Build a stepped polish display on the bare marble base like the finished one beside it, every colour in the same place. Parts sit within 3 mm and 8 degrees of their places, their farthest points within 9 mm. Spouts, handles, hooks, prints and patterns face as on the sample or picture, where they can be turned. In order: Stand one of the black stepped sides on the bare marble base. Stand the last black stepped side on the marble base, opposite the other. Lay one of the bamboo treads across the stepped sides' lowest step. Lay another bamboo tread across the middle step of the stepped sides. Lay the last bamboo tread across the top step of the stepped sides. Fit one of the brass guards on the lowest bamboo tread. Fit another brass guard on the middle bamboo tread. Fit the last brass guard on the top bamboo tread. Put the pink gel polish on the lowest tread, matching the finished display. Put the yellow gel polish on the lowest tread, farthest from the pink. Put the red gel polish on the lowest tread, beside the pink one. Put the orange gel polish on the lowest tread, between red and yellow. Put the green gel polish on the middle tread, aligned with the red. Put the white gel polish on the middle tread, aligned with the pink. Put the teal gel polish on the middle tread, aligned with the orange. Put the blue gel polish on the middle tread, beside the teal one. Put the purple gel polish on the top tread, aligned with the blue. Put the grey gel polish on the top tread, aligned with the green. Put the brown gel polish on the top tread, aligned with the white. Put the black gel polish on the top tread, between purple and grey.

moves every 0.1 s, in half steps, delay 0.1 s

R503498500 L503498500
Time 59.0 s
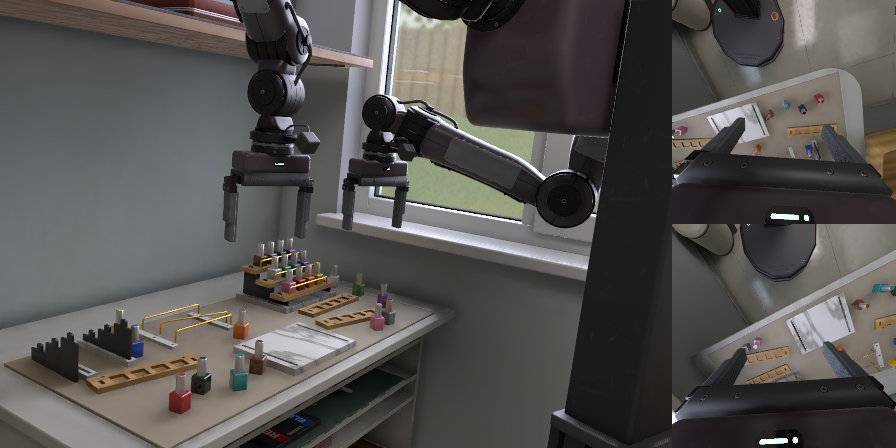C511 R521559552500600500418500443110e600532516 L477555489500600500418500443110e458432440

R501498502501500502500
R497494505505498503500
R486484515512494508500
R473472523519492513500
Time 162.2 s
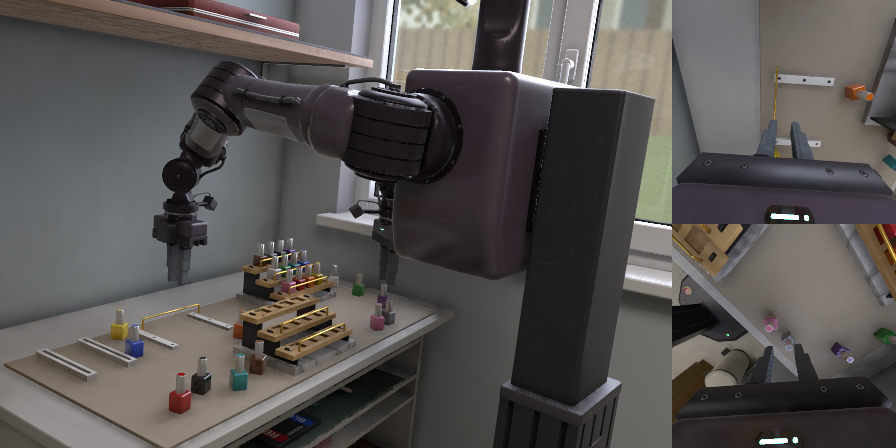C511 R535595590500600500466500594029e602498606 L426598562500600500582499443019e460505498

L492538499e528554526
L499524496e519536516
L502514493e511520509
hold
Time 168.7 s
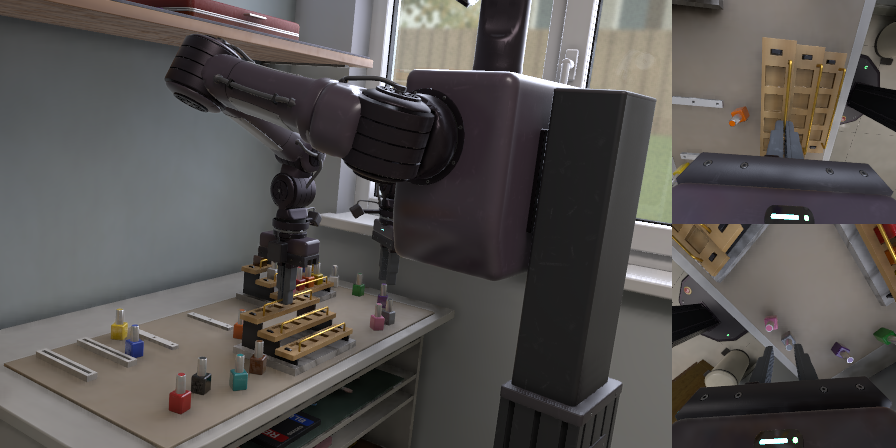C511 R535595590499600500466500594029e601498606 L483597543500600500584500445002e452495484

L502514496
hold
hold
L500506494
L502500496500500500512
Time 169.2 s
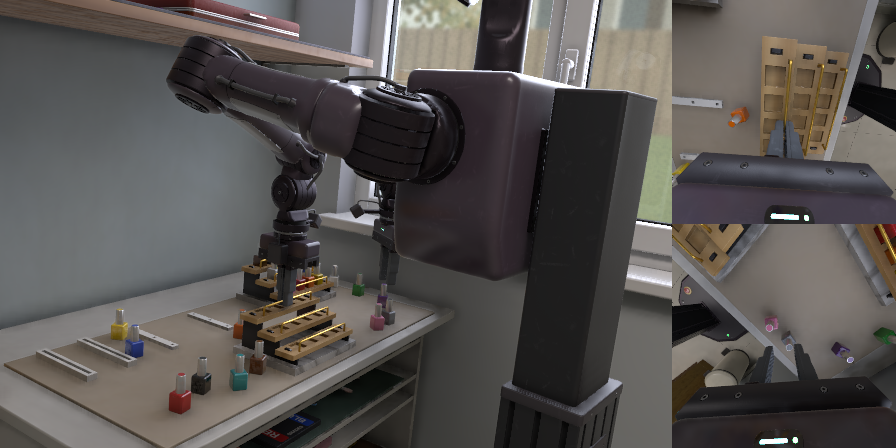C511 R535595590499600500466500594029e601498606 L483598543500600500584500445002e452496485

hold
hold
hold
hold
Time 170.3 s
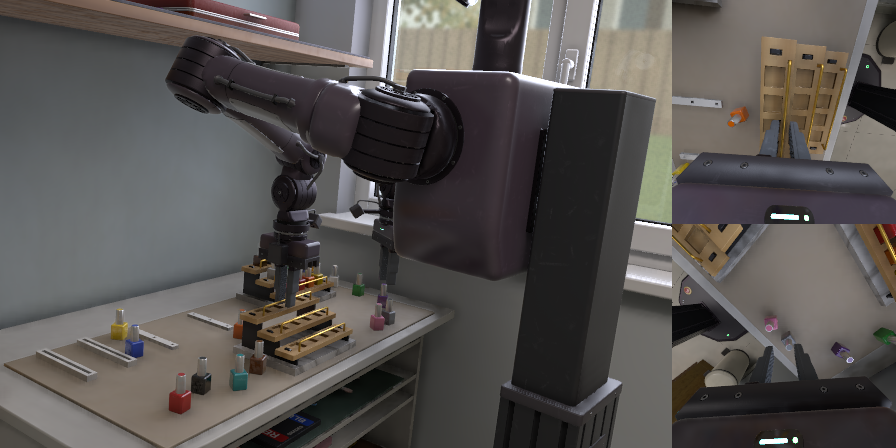C511 R535595590499600500466500594029e601498606 L483598543500600500584500445014e452496484

L500498497
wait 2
L500482497
L500466497
L495460497
R500498494 L485462495500498500515
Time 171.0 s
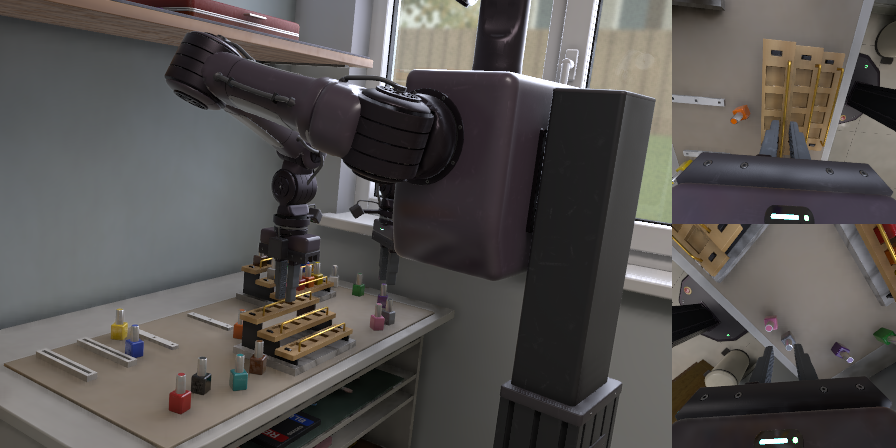C511 R535595590500600500466500594029e601498606 L483594543500600500584500445014e452494483

R493498482 L466476495500494500500
R487498469 L447492493500488500500
R486510465 L423502490500484500500
R487522469 L407504487500482500500
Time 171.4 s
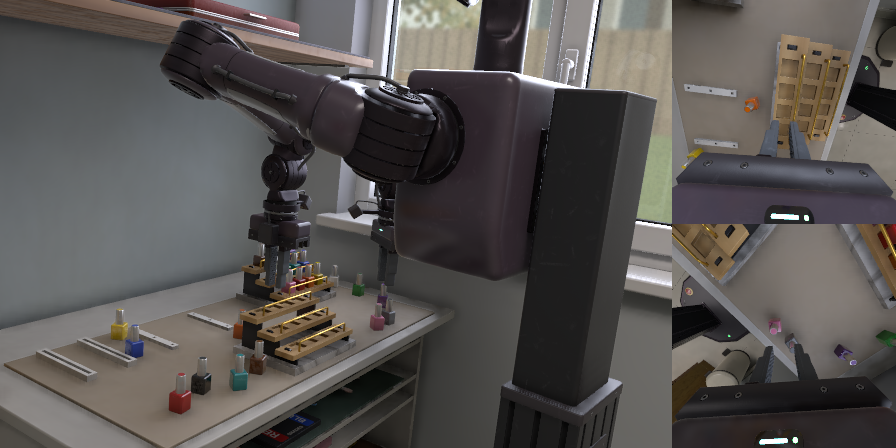C511 R534595586500600500466500594029e599498607 L476589543500600500586500449015e450491479

R492526481e470504502 L403504488500480500500
R498526491 L403506488500480500500
R502518496 L401504490500480500500
R503510497 L401504490501480502500
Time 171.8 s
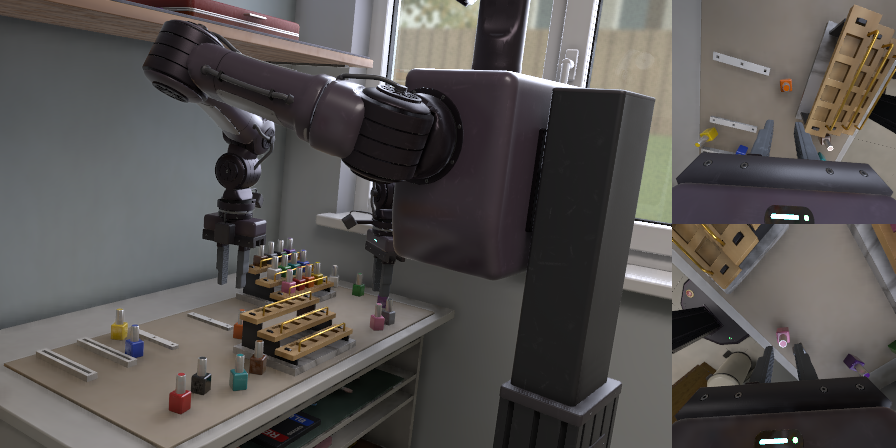C511 R531600582500600500466500594029e593499607 L454590541500600500593500463029e447492473

L404502490501480502500
L403504488500480500500
L403504488500480500500
L403504488501480502500
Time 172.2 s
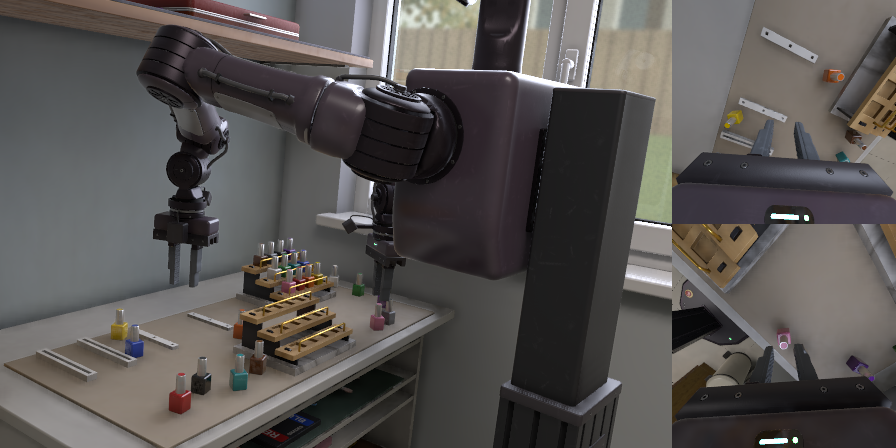C511 R532602582500600500466500594029e593500607 L432591539501600500597499478029e446495471

L410504490501482502500
L421506491501484502500
L441518493500488503500
L461530494500492503500
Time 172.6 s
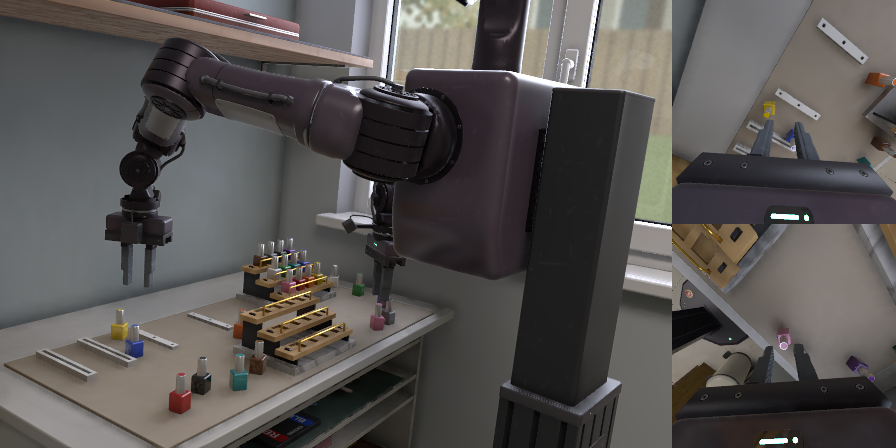C511 R532602582500600500466500594029e593500607 L412593538501600500600499492029e447499475

L483534496500496500500
L495530497500498500500
L500520497
L503510497
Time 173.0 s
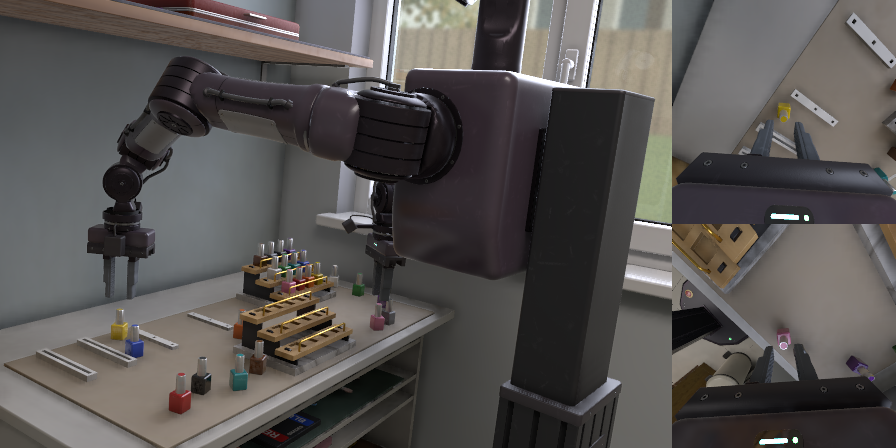C511 R532602582500600500466500594029e593500607 L406600537500600500600500496029e448504480

hold
L503500497
hold
hold
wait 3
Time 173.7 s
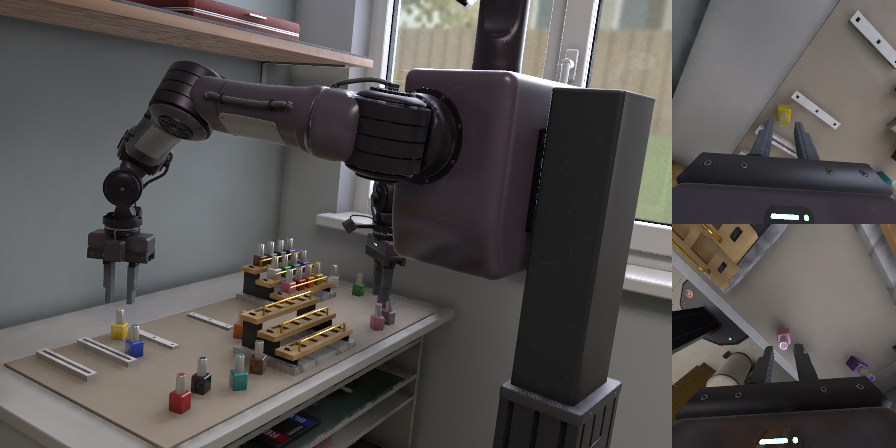C511 R532602582500600500466500594029e593500607 L406602537500600500600500496029e448505480

L505498496
hold
hold
hold
R499514498
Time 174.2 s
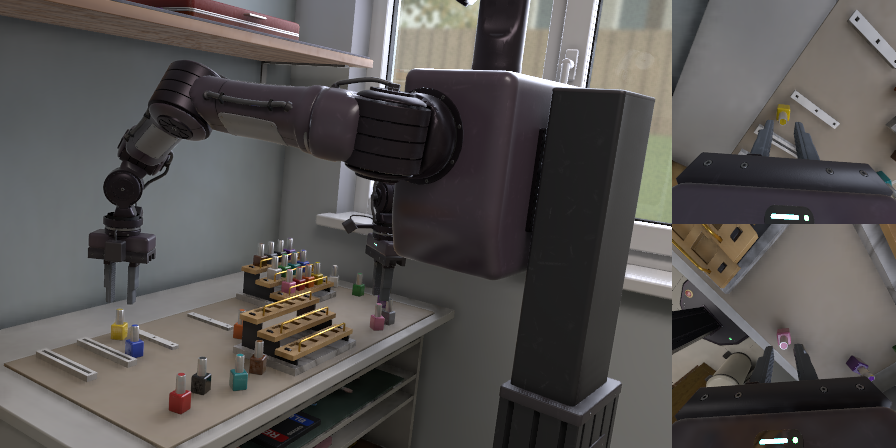C511 R532602582500600500466500594029e593500607 L406602537500600500600500496029e448505479

R499530498
R500536497
R500534497500502500480
R500526497
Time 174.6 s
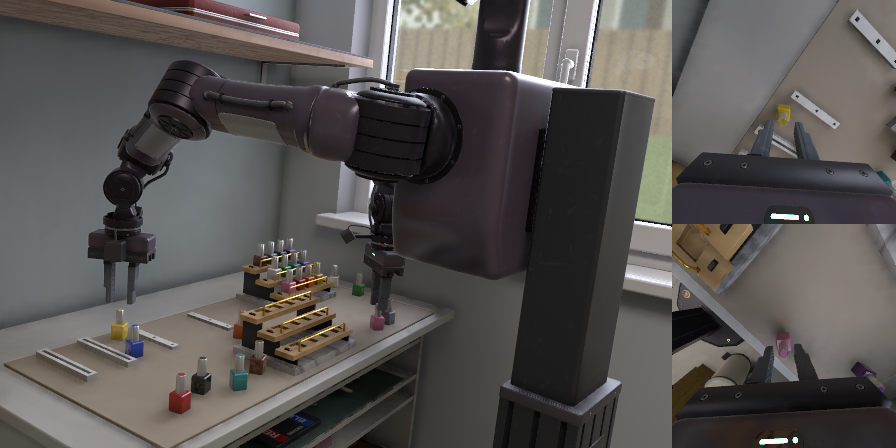C511 R531607582500600500466500594029e591502608 L406602537500600500600500496029e448505479

R502514499
hold
hold
hold
hold
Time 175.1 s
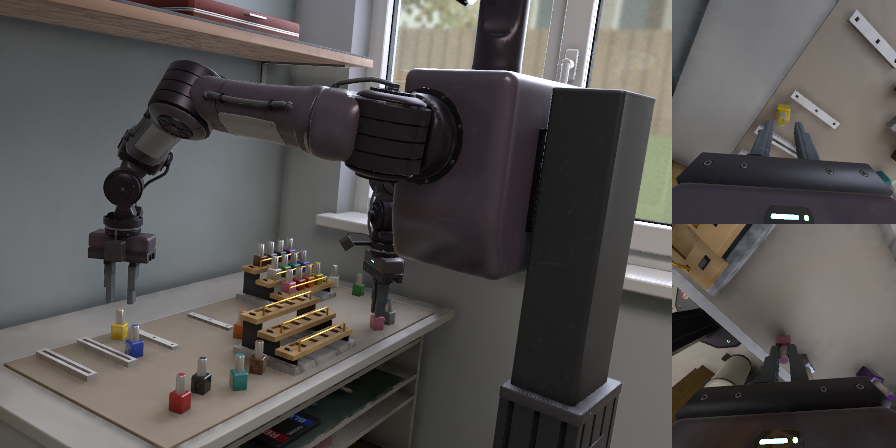C511 R531611582500600500467500594013e590504608 L406602537500600500600500496029e448505479

hold
R502480499
R500460497
R498440494
R495432488502504499500
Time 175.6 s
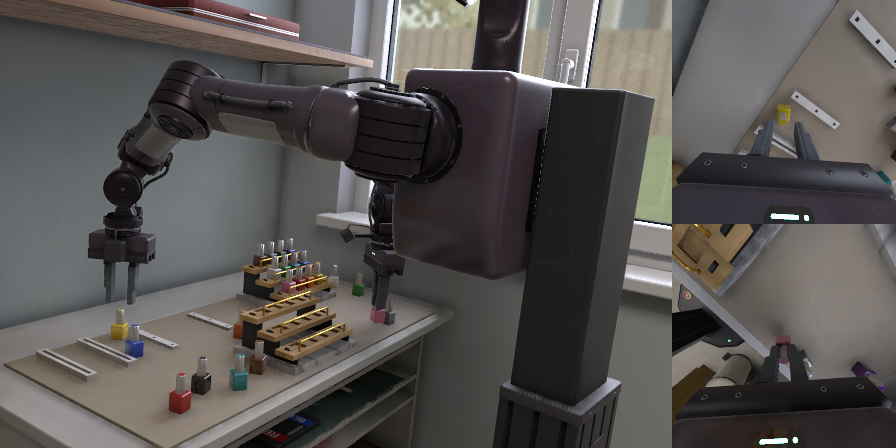C511 R531605582500600500467500594013e591502608 L406602537500600500600500496029e448505479

R485444476502512499500
R473462460500518500500
R462472440500526500500
R452472425500532500500
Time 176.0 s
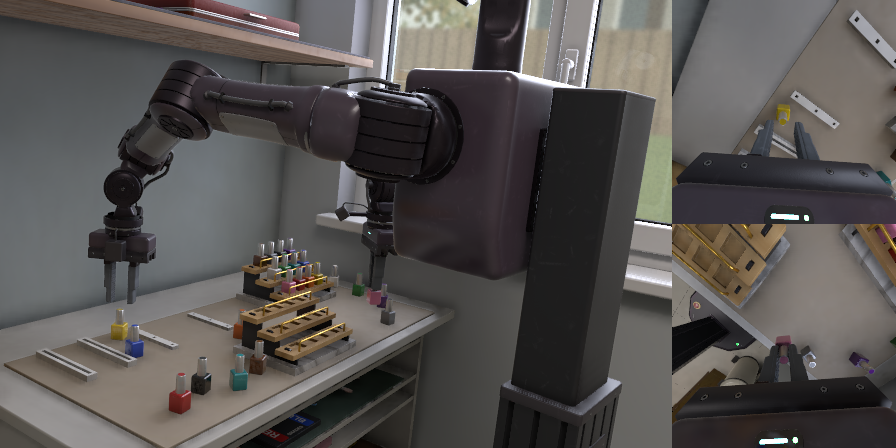C511 R526594575500600500477500597013e589498607 L406601537500600500600500496029e448505480

R445472418500536500500e401470477
R444470416500538500500e402464468
R444470416500538500500e406468462
R447470417498538501500e413468454
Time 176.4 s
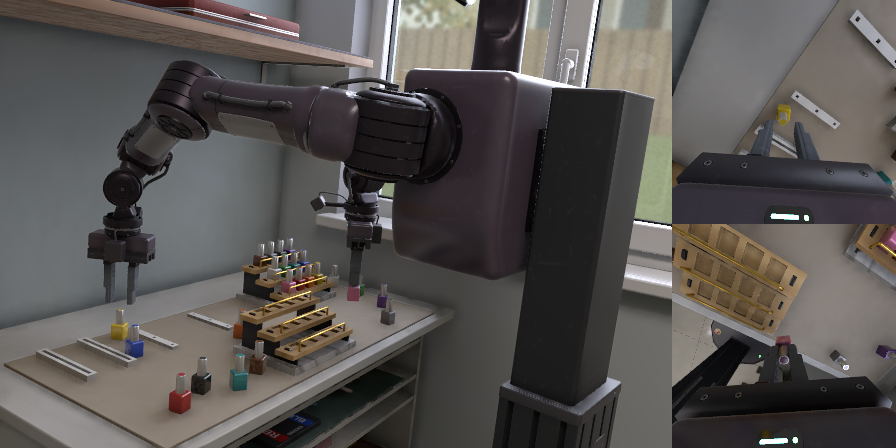C511 R514588558500600501505499600013e568492603 L406602537500600500600500496029e448505479

R447470417498538501500e419470448
R445472418498538501500e422470440
R448474421500538500500e428478438
R450478424500536500500e436494444
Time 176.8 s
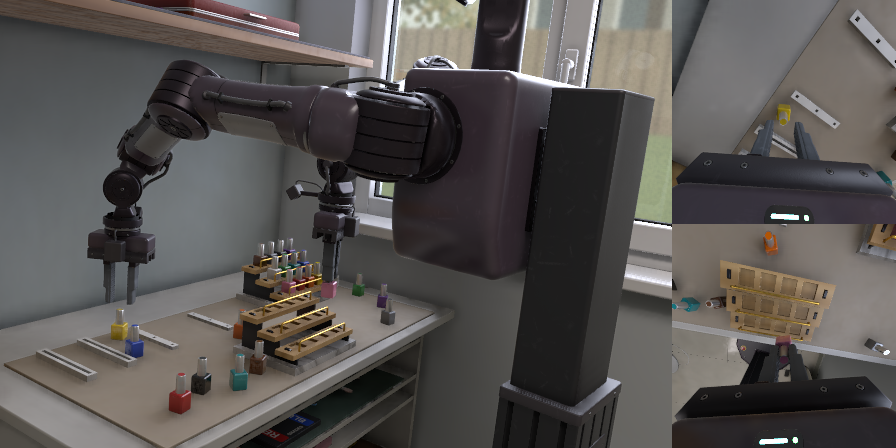C511 R501582540500600500533500594013e550485591 L406602537500600500600500496029e448505479

R459498437500530500500
R470520452498522501500
R481548469498514501500
R490566482500510500500
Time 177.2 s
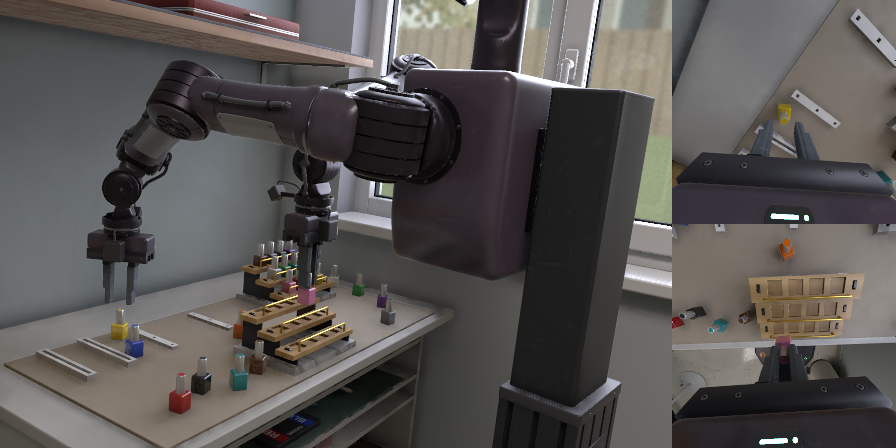C511 R492584527500600500552500586013e537486580 L406602537500600500600500496029e448505479

R497560490
R502542496500502503500
R503524500
R504512502
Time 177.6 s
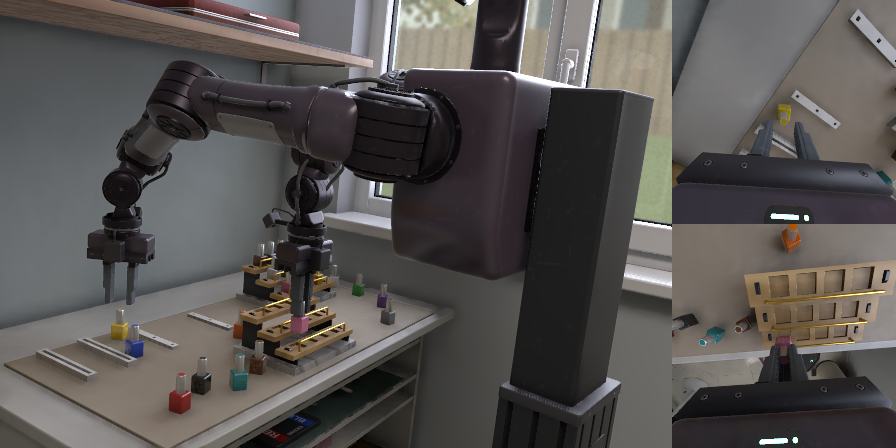C511 R491596525500600500555500584013e532494577 L406602537500600500600500496029e448505479

R503504500
hold
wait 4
R504498502
hold
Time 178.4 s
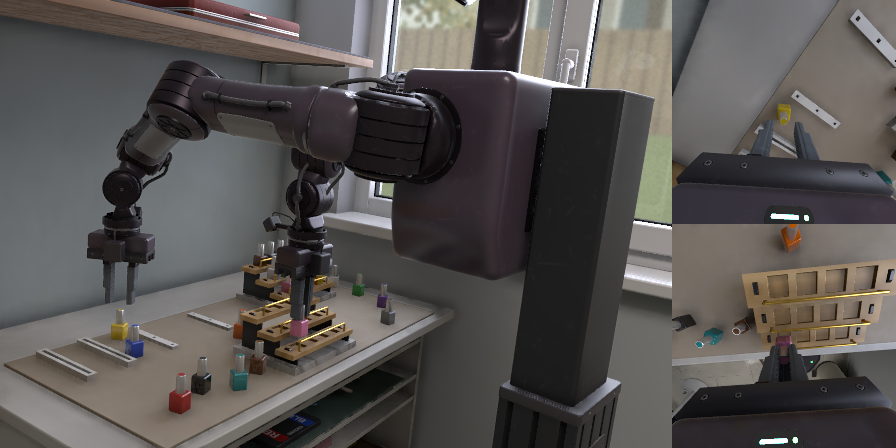C511 R491597525500600500555500584013e532495577 L406602537500600500600500496029e448505479

hold
hold
R504510499
R503520497
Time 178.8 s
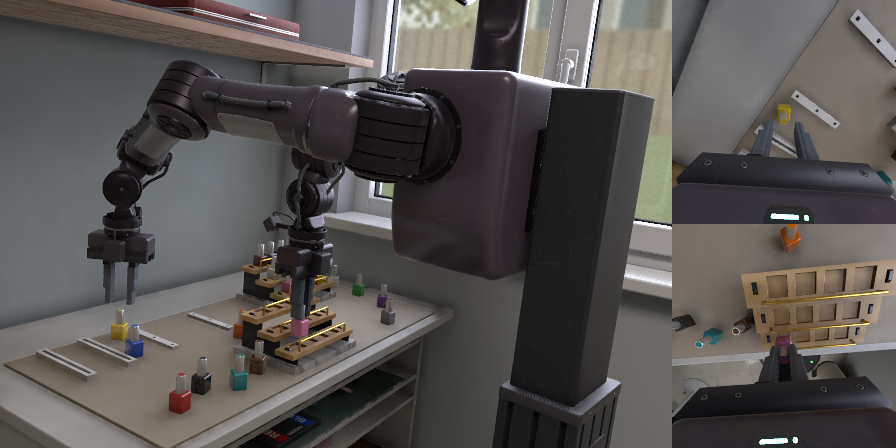C511 R491597525500600500555500584013e532495578 L406602537500600500600500496029e448505479

R502524499
R503522500
R503518500
R503512500
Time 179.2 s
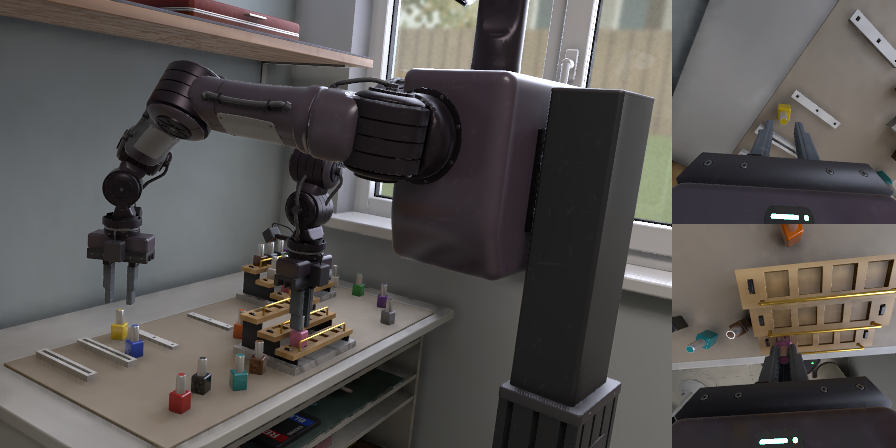C511 R491603525500600500555500584013e531498577 L406602537500600500600500496029e448505479

hold
hold
R503500500500500500510
hold
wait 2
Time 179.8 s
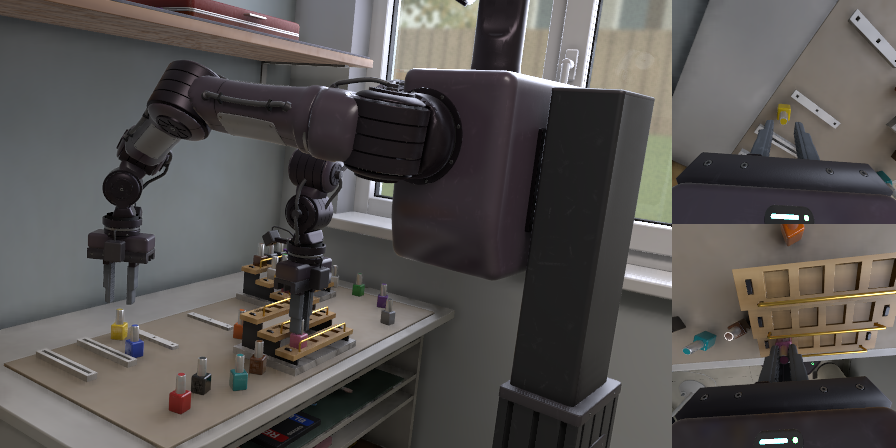C511 R491604525500600500555500584013e530499577 L406602537500600500600500496029e448505479

hold
hold
hold
hold
R503482500 L504512499
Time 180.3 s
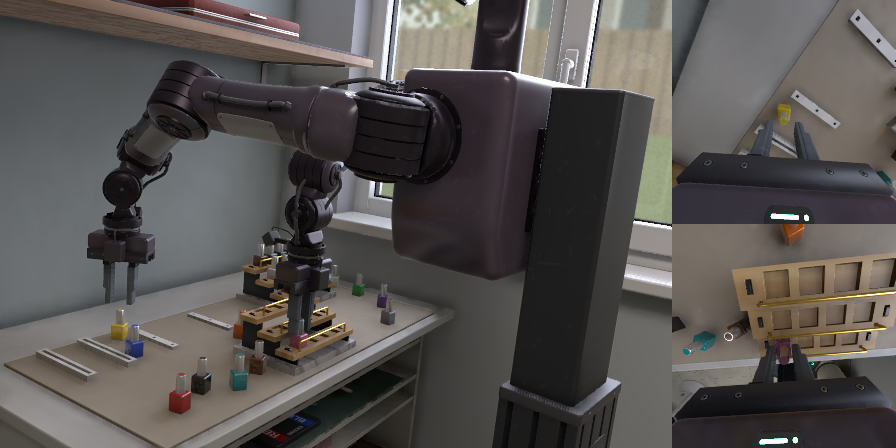C511 R491604525500600500555500584023e530500577 L406602537500600500600500496029e448505479

R503464500e506474500 L503528500
R503448503500498500500 L503536500
R505440509 L504534502501500502480
R508452525500496500500 L506524500
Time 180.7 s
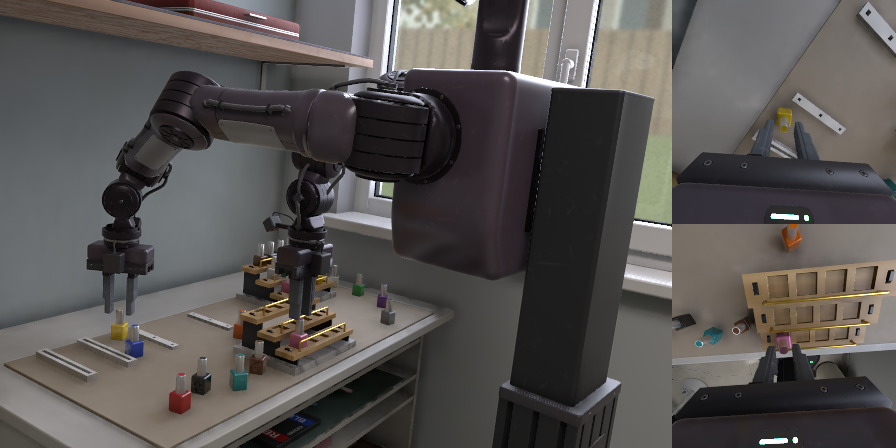C511 R491595525500600500554500584023e532495577 L406608537500600500600500496029e449509481

R508468540500492500506 L506510500
R512482563500488500500 L504502499
R515492585500484500500
R517494596500482500500
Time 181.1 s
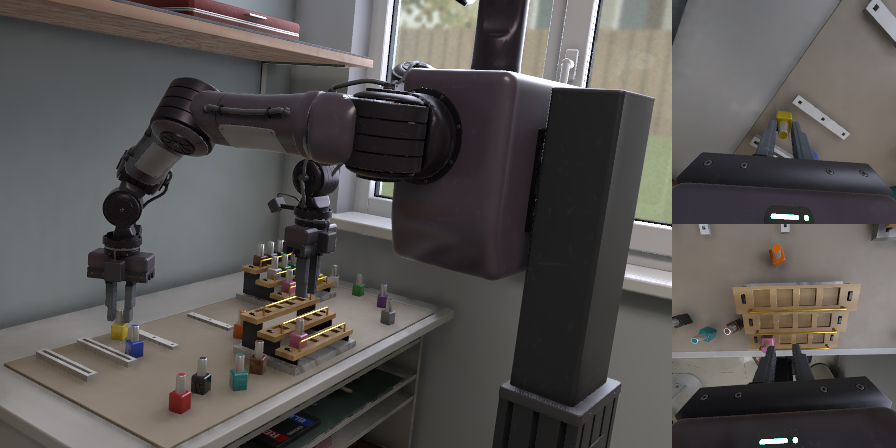C511 R493589536500600500548500588023e539489583 L406611537500600500600500496015e449511482

R517494599500482500500 L504498499
R518494598500482500500
R518492598500482500500e553484528
R515492598502480499500
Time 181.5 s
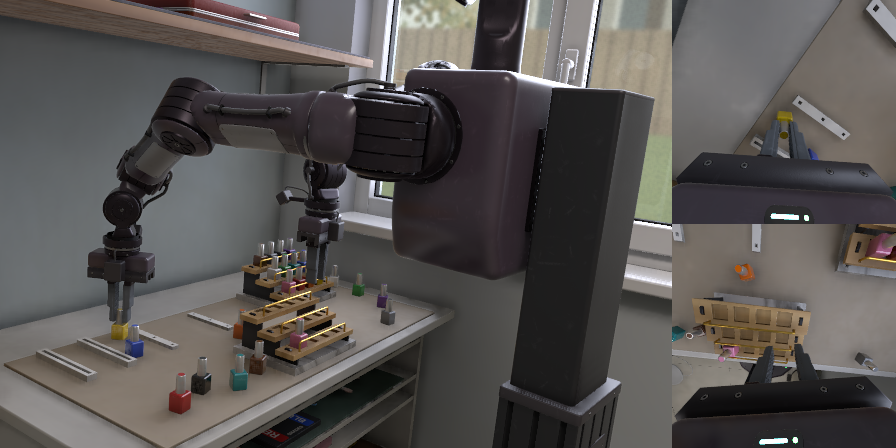C511 R497588558500600500535500594029e552487593 L406611538500600500600500496013e449511481

R515492598502480499500
R517494599500482500500
R517494596500482500500
R516494589501482502500
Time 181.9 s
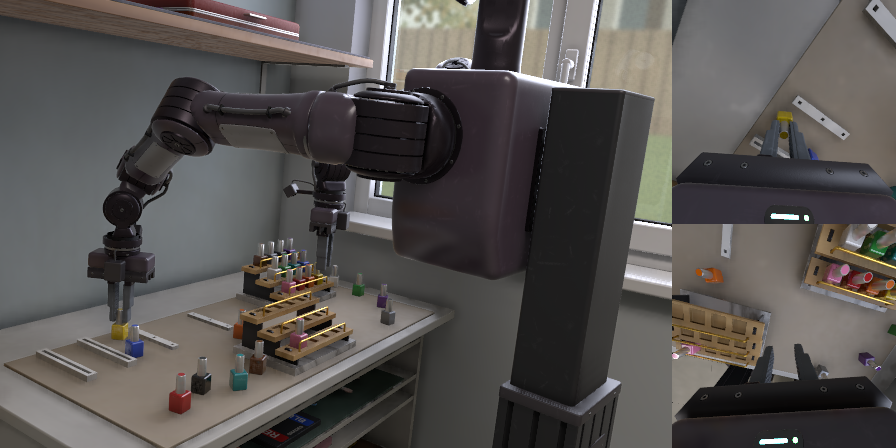C511 R499587578500600500523500597029e563484598 L406611537500600500600500496013e449511481

R514498578501484502500e525514513
R511512559502488499500e510524512
R507526539502492499500
R504532520e492528507
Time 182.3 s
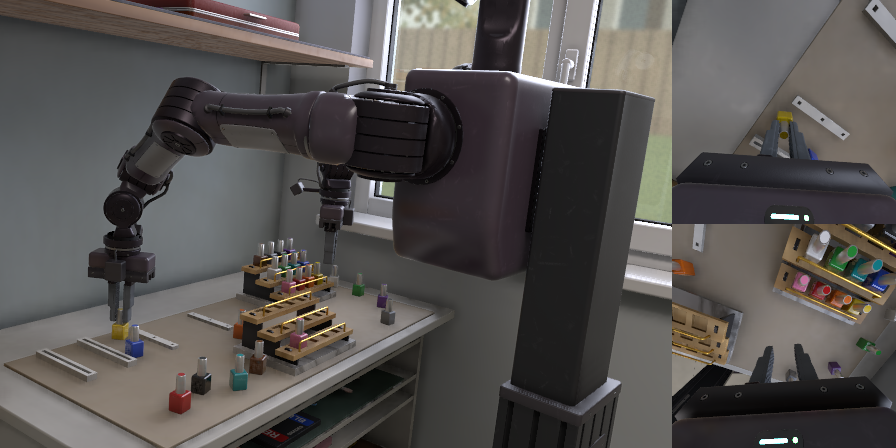C511 R502588596500600500510500599029e570486601 L406611538500600500600500496013e449511481

R502530506e494534508
R503520500e494524505
R502510499e493510501
Re492506499
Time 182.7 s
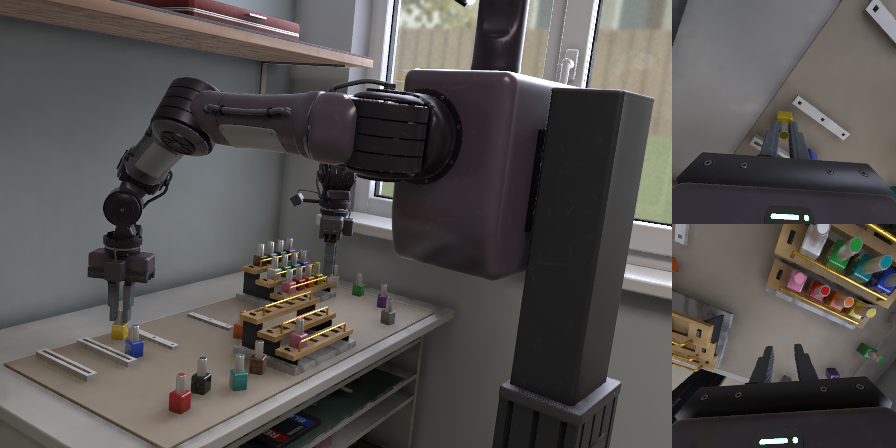C511 R503594598500600500509500600029e570492603 L406611538500600500600500496013e449511481

hold
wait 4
R502498496
hold
R500498497
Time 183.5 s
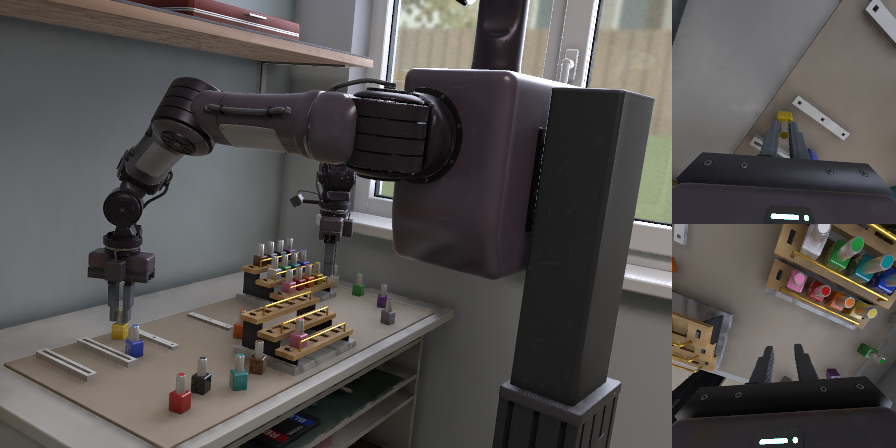C511 R503595598500600500510500600029e570492603 L406611538500600500600500496013e449511481

hold
hold
L503480497
L503458497
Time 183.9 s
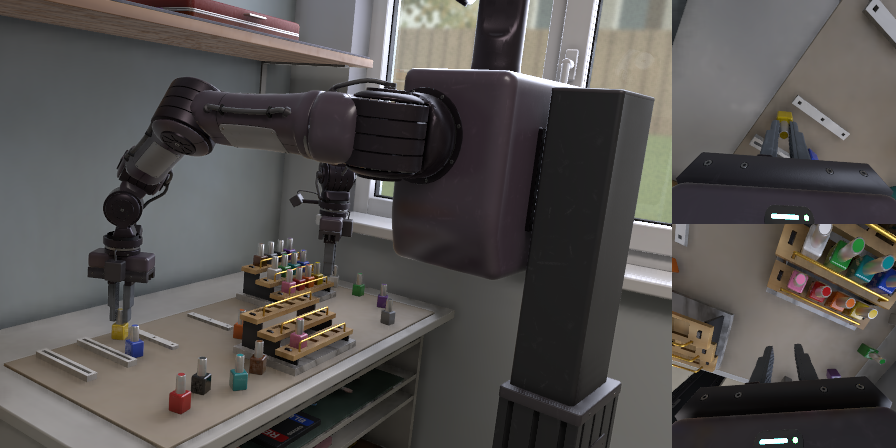C511 R502594598500600500510500600029e569492603 L406611538500600500600500496013e449511481

L505434496
L507418496500498500500
L520422499500494500500
L535440501499490498500
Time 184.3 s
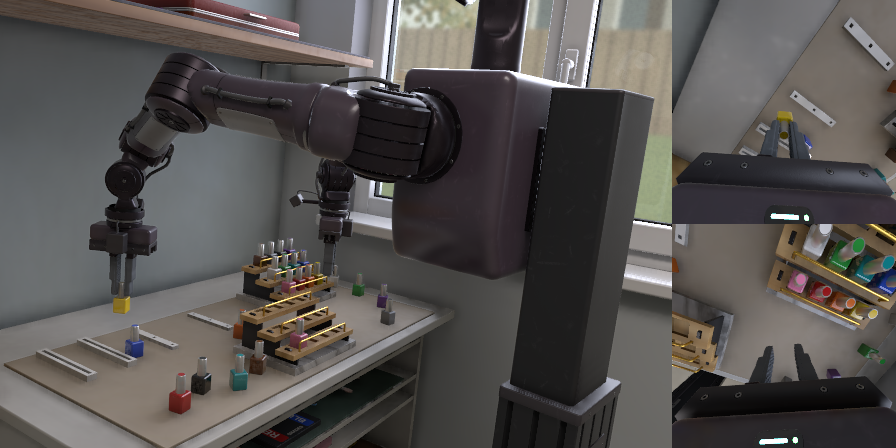C511 R502594598500600500509500600029e569492603 L407596538499600501600501497013e448503478

R502500499 L556462504499484498500
L576478506500478500500
L592484508500474500500
L601486510500470500500e500488494
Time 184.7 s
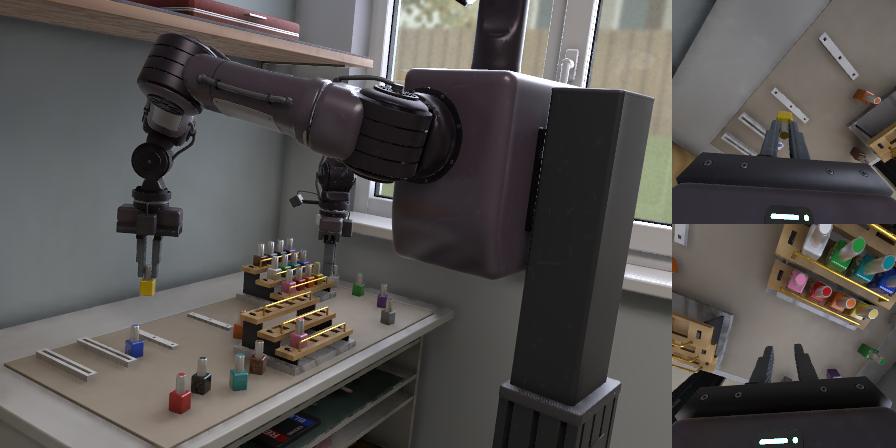C511 R502595598500600500510500600029e569492603 L421588539499600500599501511013e446497472

L606486509499468498500e504484502
L606484509499468498500e505486506
L604484511500470500500e509480513
L601486510500470500500e513480521
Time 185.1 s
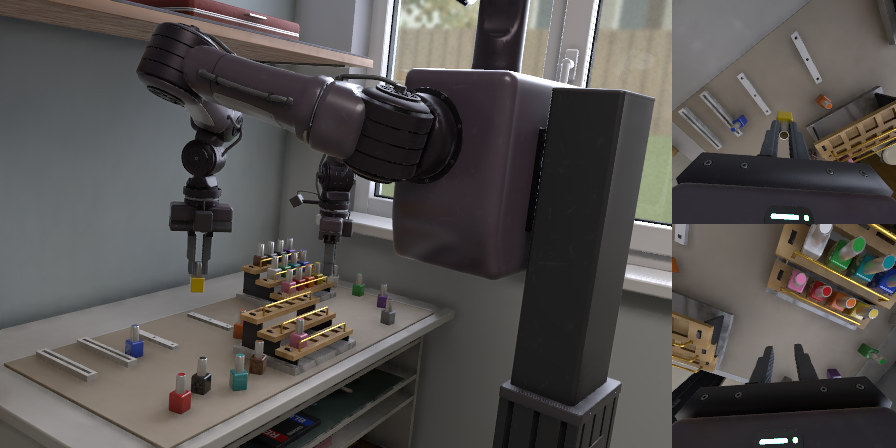C511 R502595598500600500510500600029e569492603 L444585541499600500594501534013e446493470

L603486509500468497500e516478528
L604486511500468497500e516484531
L604484511500468500500e520482536
L604486511500468500500e524480540
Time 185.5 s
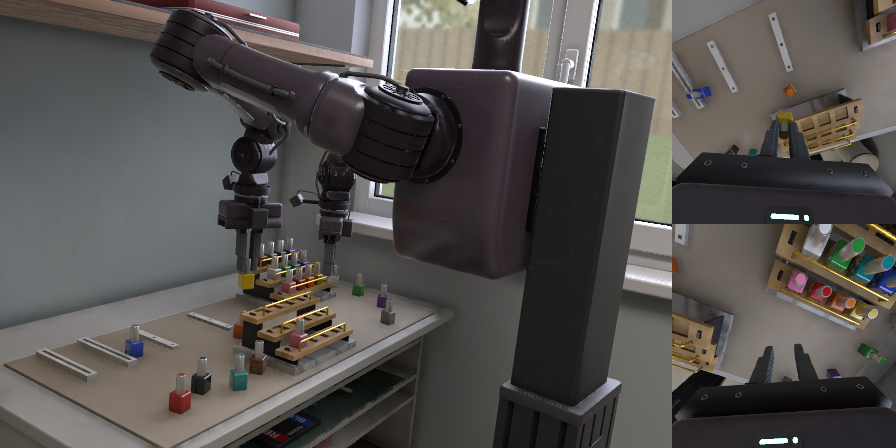C511 R502595598500600500510500600029e569492603 L466582544500600500583500555013e449488475

L603486509500470500500e524490543
L603486509500470500500e528488545
L600488509500470500500e535484547
L594494509502470499500e535492547
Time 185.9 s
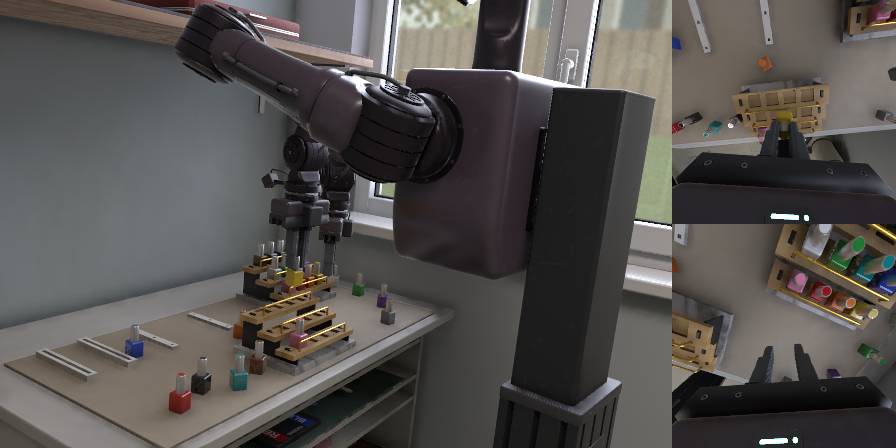C511 R502595598500600500510500600029e569492603 L489579546499600500569501573013e455484484

L577512507500476497500e524514543
L559532504499482498500e518530542
L538556501500488500500e513538536
L523568499503492500500e509542529
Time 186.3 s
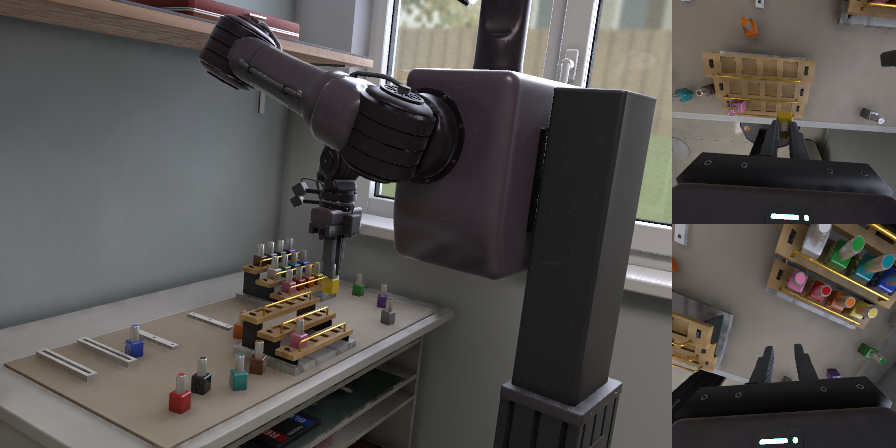C511 R503595598500600500510500600029e569492603 L505584548500600499556501583013e461486494

L511558498
L505540496500498500500
L502522496
L500512497
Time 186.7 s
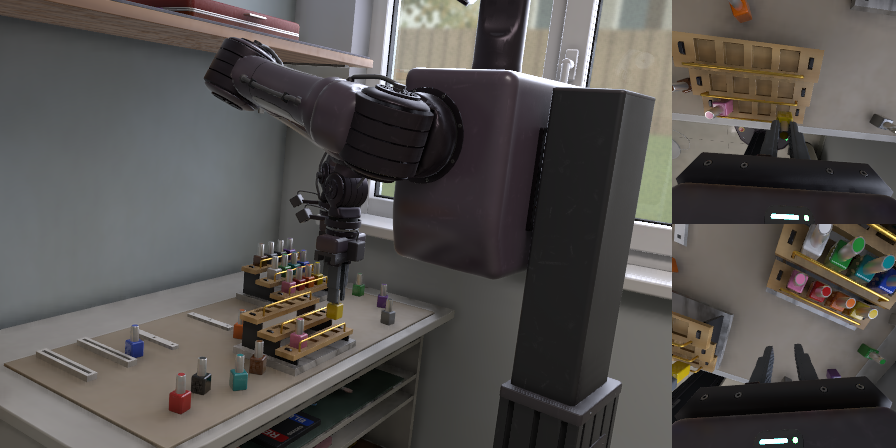C511 R502595598500600500509500600029e569492603 L507596548500600500553501585013e463494499

hold
hold
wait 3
L499498498
hold
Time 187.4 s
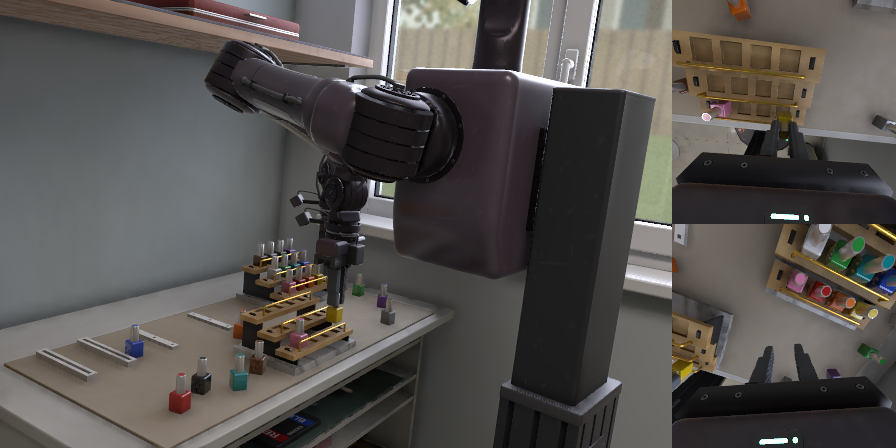C511 R502595598500600500510500600029e569492603 L507597548500600500553500585013e463495499

hold
L499498496
hold
L500500497
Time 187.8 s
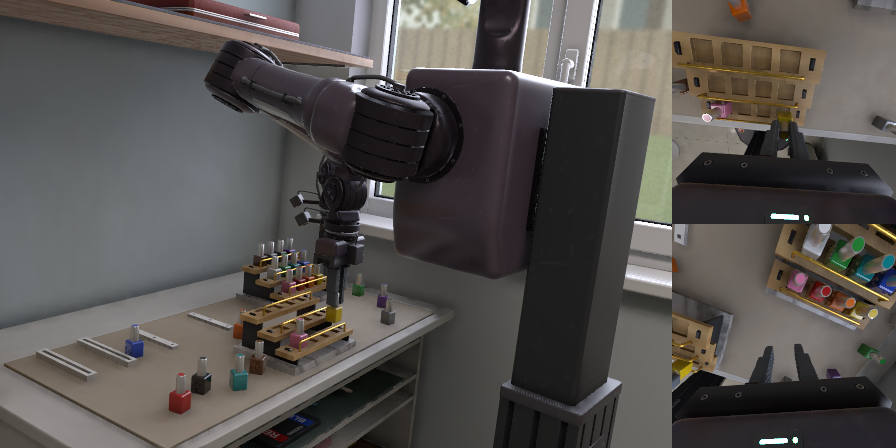C511 R502595598500600500510500600029e569492603 L507597548500600500553500585013e463495499

L500510497
L499520496502502499500
L498522494
L498520494
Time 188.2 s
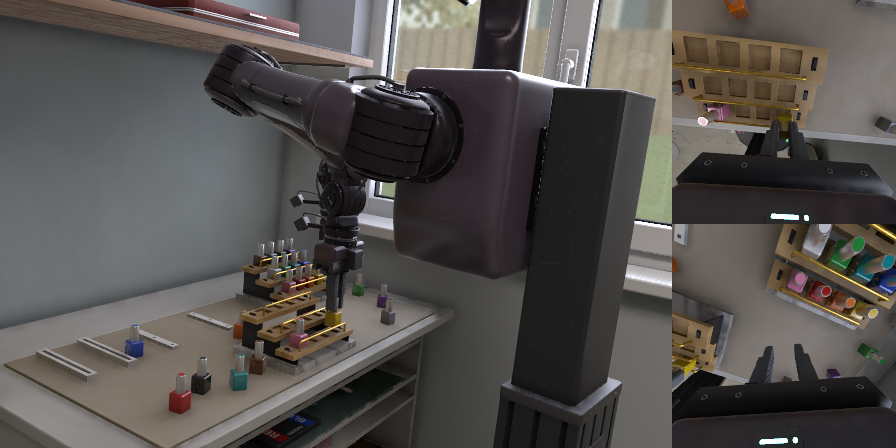C511 R503595598500600500510500600029e569492603 L507600548500600500554500584013e463496499

L500518497
L502514499
L500506497
hold
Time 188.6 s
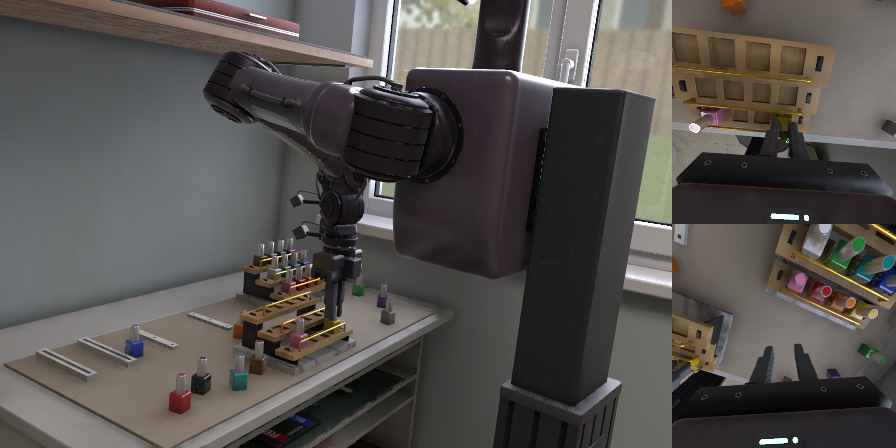C511 R502595598500600500509500600029e569492603 L506603548500600500554500584013e463499500

hold
L500500497500500500510
hold
hold
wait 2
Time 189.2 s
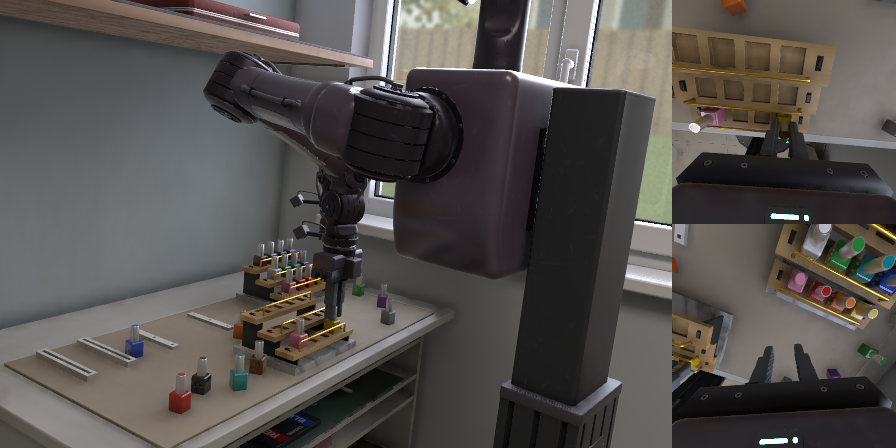C511 R502595598500600500510500600029e569492603 L506603548500600500554500584016e463499500

hold
hold
hold
L500480497
L499460496
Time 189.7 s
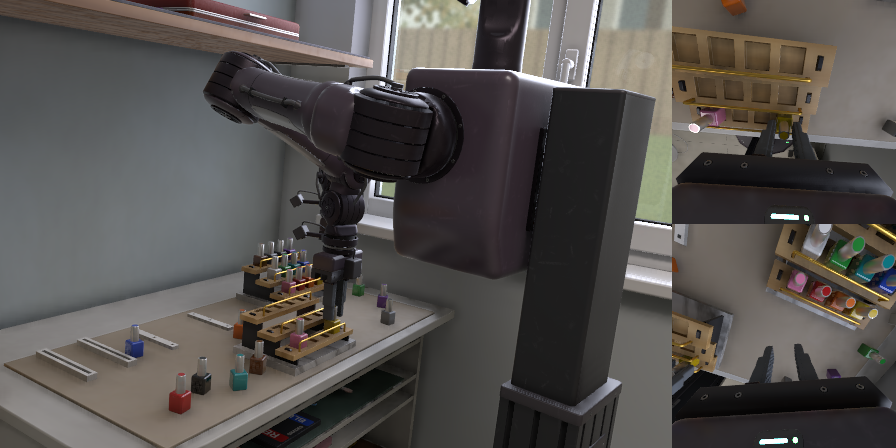C511 R502595598500600500510500600029e569492603 L506603548500600500554500584023e463499500

L496446493
L494442487
L483456475500498500500e484470469
L471476457500498500506e475478458
